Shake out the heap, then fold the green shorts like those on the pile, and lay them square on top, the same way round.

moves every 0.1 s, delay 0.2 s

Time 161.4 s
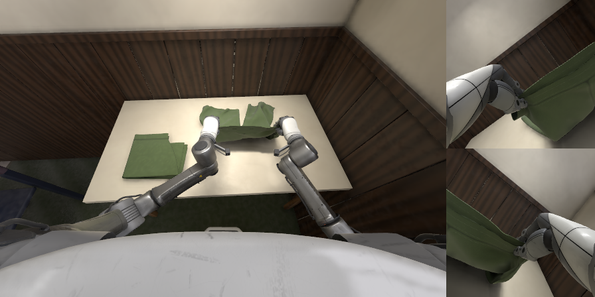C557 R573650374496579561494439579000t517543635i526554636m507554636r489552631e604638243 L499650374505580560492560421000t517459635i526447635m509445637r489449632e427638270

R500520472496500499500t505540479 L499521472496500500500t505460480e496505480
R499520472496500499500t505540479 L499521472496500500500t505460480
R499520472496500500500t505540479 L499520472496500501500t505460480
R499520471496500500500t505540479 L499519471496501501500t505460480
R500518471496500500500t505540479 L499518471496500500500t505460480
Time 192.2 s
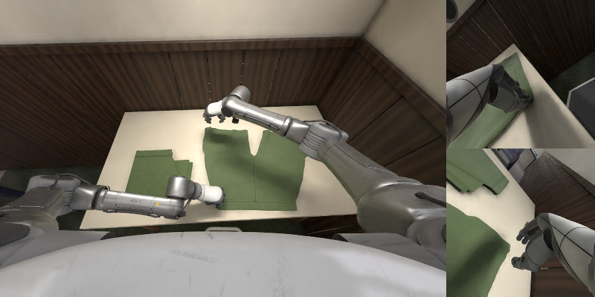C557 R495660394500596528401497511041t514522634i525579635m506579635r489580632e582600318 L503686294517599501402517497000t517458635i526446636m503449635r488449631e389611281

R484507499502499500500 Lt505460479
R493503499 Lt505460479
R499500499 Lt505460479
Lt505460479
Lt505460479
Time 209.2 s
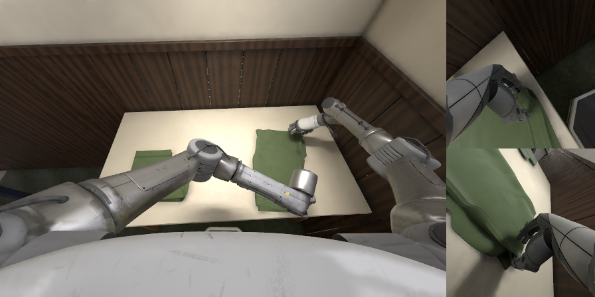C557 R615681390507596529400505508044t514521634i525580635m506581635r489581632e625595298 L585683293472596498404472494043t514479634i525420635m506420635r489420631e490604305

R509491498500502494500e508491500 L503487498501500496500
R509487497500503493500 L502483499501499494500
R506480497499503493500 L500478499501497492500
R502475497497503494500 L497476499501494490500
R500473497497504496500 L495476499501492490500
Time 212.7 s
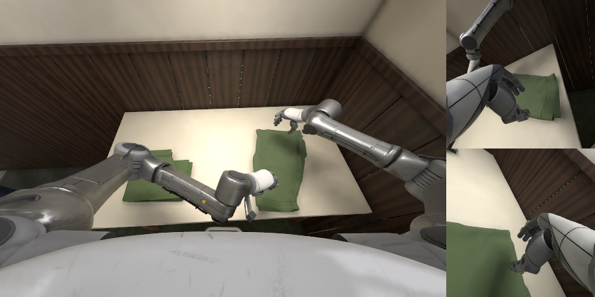C557 R584656379503599511433494574059t513514634i525588635m506589635r489589632e640595279 L546652298514599507413515453043t514479634i525420635m506420635r489420631e431613309

R484502488502515505500 L480498504e478490502
R485503486502515503500 L481498504
R486503483501516502500 L481498504500501499500
R486504478501516501500 L481499504
R486504473501516500500 L480500504501502499500
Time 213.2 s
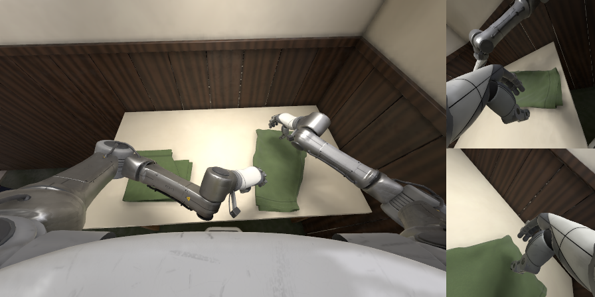C557 R574657374497599514458486590059t513514634i525588635m506589635r489589632e632612269 L536651301515599508413517454043t514479634i525420635m506420635r489420631e420609308

R487505468500516500500 L480500504501502499500
R488506464500516500500 L481499504500502499500
R489506462500516500500 L481499505500503499500
R490506460500516500500 L481500506501503499500e477484498
R493506460500516500500 L481500505501502499500
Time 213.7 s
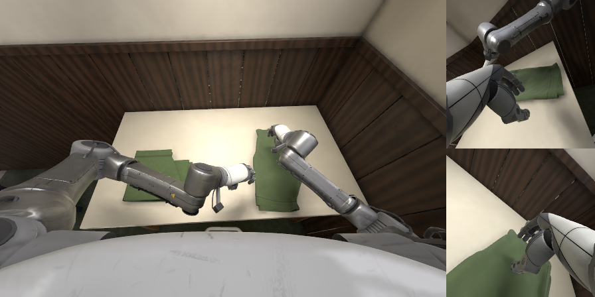C557 R568660361499599517487483598059t513514634i525588635m506589635r489589632e620628254 L526650304517598508412519456043t514479634i525420635m506420635r489420631e408605306

R495506460500515500500 L481500505500502499500
R497506460e489507467 L481499506500503499500
R499506460498501499500e503498469 L481499506500503499500
R502506460498497499500e510493467 L482500506500503498500
R503505460498495500500e512490464 L482500506
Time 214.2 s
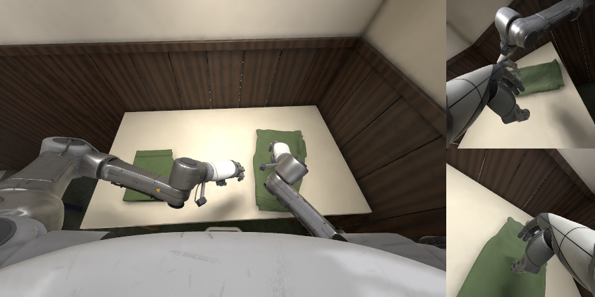C557 R564662338502598518516482597059t513514634i525588635m506589635r489589632e608637233 L515650308519598508410521462043t514479634i525420635m506420635r489420631e396597303

R504505459499495500500e514487463 L482500506501502499500
R506505457499495500500 L482500506501503499500
R508505456498495500500 L482500507501503499500
R509505456498496500500 L482499507500502499500
R509504459499496500500e514475462 L483499506500502499500
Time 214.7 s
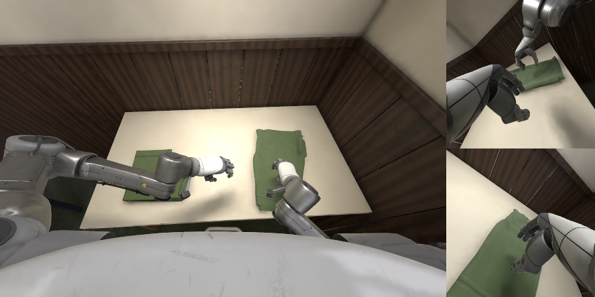C557 R566665316501599516509484598059t513514634i525588635m506589635r489589632e615630212 L505650312522597508409524467043t514479634i525420635m506420635r489420631e385590299

R508503464499496500500e514474468 L486500505500502499500
R507503473e510479476 L490500504
R506502481500499500500e506485483 L493500503500501500500
R503501490500499500500e503492491 L496500501
R501500496e501498498
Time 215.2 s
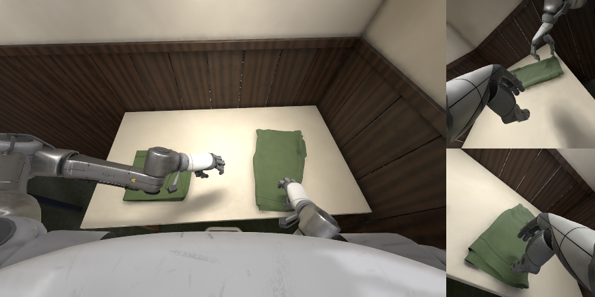C557 R570667296500599514502486599059t513514634i525588635m506589635r489589632e622618193 L497650315524597508408526470043t514479634i525420635m506420635r489420631e378584296

Re500500501
hold
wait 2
R501500500
R501501500
hold
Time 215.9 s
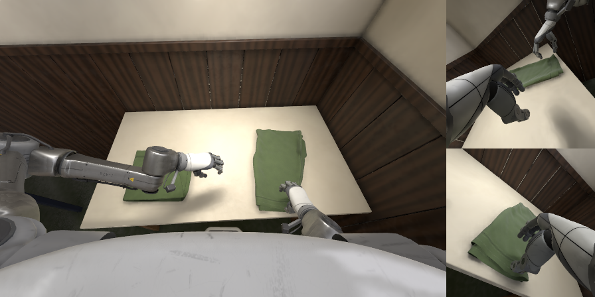C557 R571668293500599514501486599059t512514634i525588635m506589635r489589632e622615190 L496651316524597507408525471043t514479634i525420635m506420635r489420631e378583296

hold
hold
R500502498499500500500
R500506498
R500511499499500500500
R499514498499500500500
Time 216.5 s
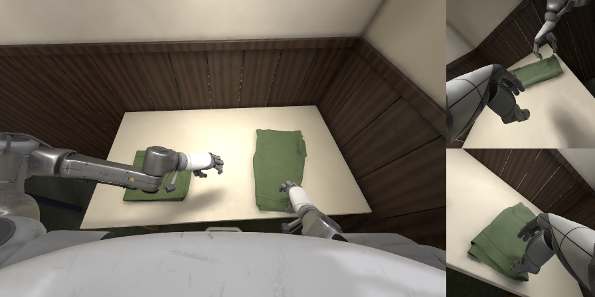C557 R571668294500599514501486599059t513514634i525588635m506589635r489589632e622615191 L496651316524597507408525471043t514479634i525420635m506420635r489420631e378583296

R499517498498500500500
R499519498498500500500
R499520498498500500500
R499520497498500500500
R499518497498500500500
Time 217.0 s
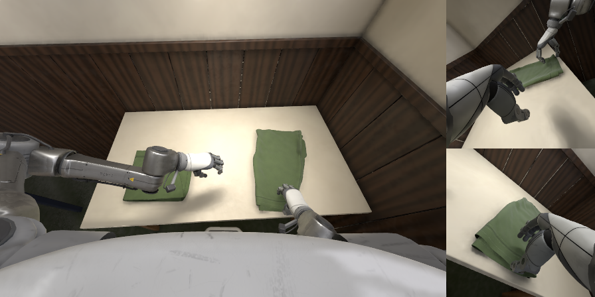C557 R571677293500599511501489599059t512514634i525588635m506589635r489589632e620617191 L496651316524597507408525471043t514479634i525420635m506420635r489420631e378583296

R499515498
R500511498499500501500
R500507498
R500504499
hold
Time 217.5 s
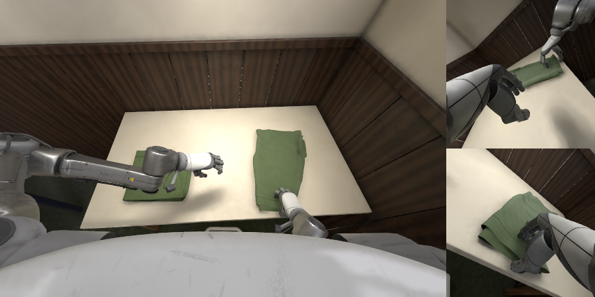C557 R571686292500600508501492600059t512514634i525588635m506589635r489589632e617620191 L496651316524597507408525471043t514479634i525420635m506420635r489420631e378583296

R500503499500500500500 L500499500
hold
Rt501503500i500498500m500498500r500498500
Rt501506500i500495500m500495500r500495500
hold
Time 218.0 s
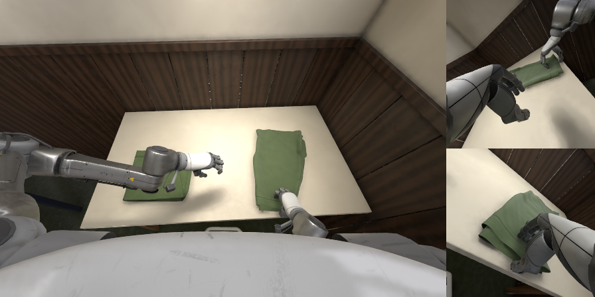C557 R571687292500600506501494600059t513513634i525588635m506589635r489589632e618620192 L496651316524597507408525471043t514479634i525420635m506420635r489420631e378582296

Ri500495500m500495500r500495500
Ri500495500m500495500r500494500
Ri500495500m500495500r500494500
Rt500501500i500495500m500495500r500494500
Ri500495500m500495500r500494500
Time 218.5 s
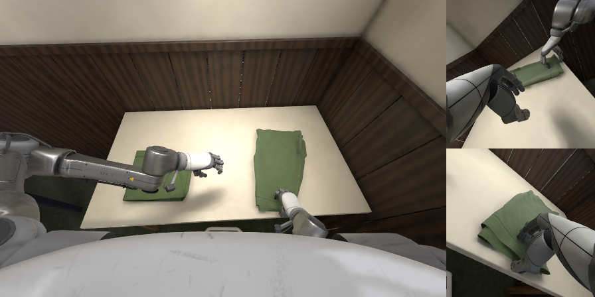C557 R571687292500600506501494600054t513514634i525583635m506584635r489582632e618620192 L496651316524597507408525471043t514479634i525420635m506420635r489420631e378582296

Ri500495500m500495500r500494500
Ri500494500m500494500r500494500
Ri500494500m500494500r500494500
Ri500494500m500494500r500494500
Ri500493499m500494499r500494499
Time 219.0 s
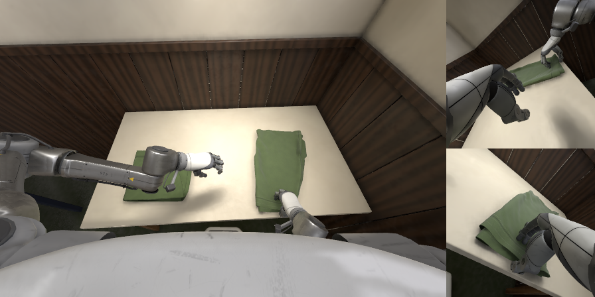C557 R571687292500600507501493600050t512513634i525579636m506579636r489573632e618620192 L496651316524597507408525471043t514479634i525420635m506420635r489420631e378582296

Ri500493499m500494499r500494499
Ri500493499m500494499r500494500
Rm500495500
Ri500495500m500495500r500495500
Ri500495500m500495500r500494500
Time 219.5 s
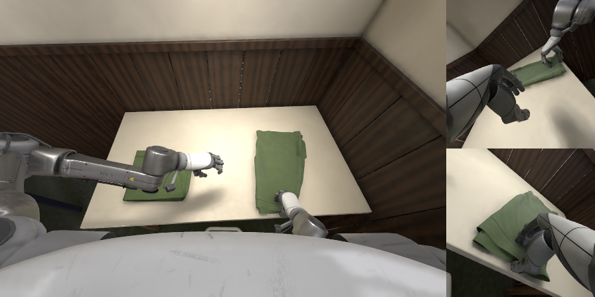C557 R571687292500600507501493600042t512513634i525571635m506572635r489562631e618620192 L496651316524597507408525471043t514479634i525420635m506420635r489420631e378582296

Ri499495500m500495500r500494500
Ri499494500m500494500r500494500
Ri500493500m500494500
Ri500493499m500499499
Ri500493499
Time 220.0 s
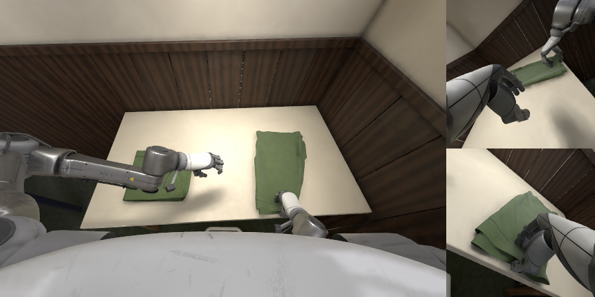C557 R571687292500600507501493600038t512513634i525567636m506567636r489555632e618620192 L496651316524597507408525471043t514479634i525420635m506420635r489420631e378582296

Rt502520498i498490496m500494498r500504500
Rt503534493i497482493m500490497
Rt505543487i496476489m499487495r500502500
Rt503532488i496480491m499488496r500498500
Rt502525490i497482492r500496500
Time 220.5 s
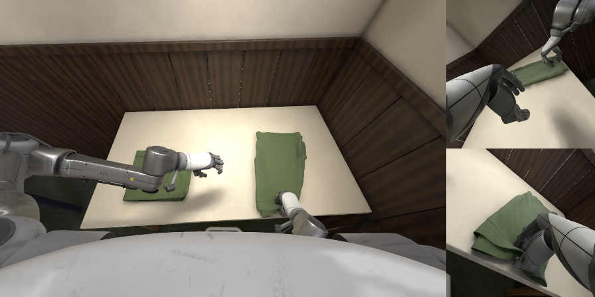C557 R571687292500600508501492600023t514522634i525560635m507563635r489554632e617620192 L496651316524597507408525471043t514479634i525420635m506420635r489420631e378582296

Rt502526490i497480492m500491498
Rt502528489i495480492m500490497
Rt503530488i494480491m500489496
Rt503532486m499487495
Rt504533486i494481490m498487495
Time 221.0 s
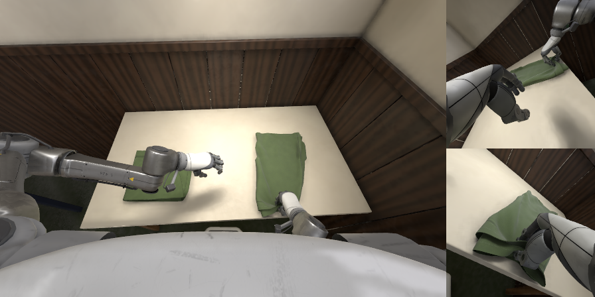C557 R571687292500600507501493600001t516536632i525551634m506555634r489552632e618620192 L496650316524597507408525471043t514479634i525420635m506420635r489420631e378582296

Rt504534486m497487495
Rt504535485
Rt504535485
R500502497t504535485
R500498498501500500500t504535485
R500492499t504535484i494480489e503498499
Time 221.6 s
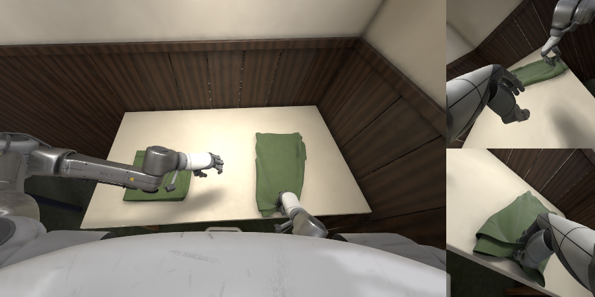C557 R571686292500600507501493600000t516535633i525551635m509552635r489551631e618620192 L496651316524597507408525471043t514479634i525420635m506420635r489420631e378582296

R500486499502500500500t504535484e505496499
R500481501503500500500t504535484e504495497
R500477502504500500500t504535485e503496497
R500476503505500500500t504534485e503496497
R500476503505500500500t504534484
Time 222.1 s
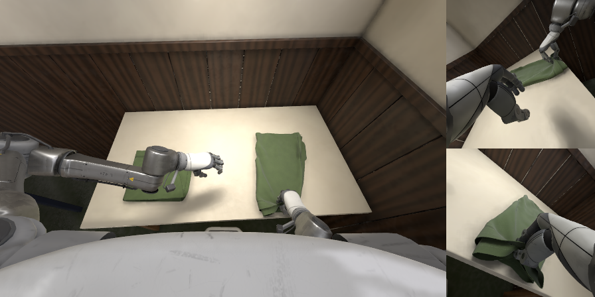C557 R571680293500599511501489599000t516537633i525551635m509552636r489551631e619618191 L496650316524597507408525471043t514479634i525420635m506420635r489420631e378582296

R501476504505500500500t504534484
R501477505505500500500t504534484
R500478506504500500500t504534484
R500481506504500500500t504534484
R500485505503500500500t504534484
